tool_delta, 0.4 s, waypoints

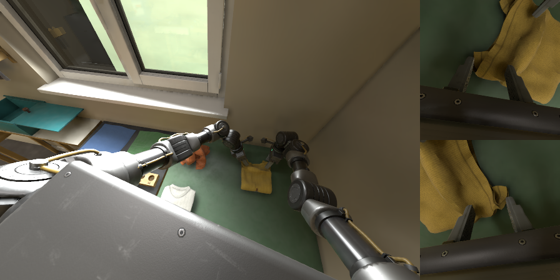R 339 737 387, -14 98 -11, 38 15 91, 52. L 207 735 407, 49 87 -7, 12 -15 -98, 52. Base. Head 22 53. Camera 786, 0 80 60, 100 0 0

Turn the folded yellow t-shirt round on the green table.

R500504506500500500507 L498495506500500500504 B500500500 E499500
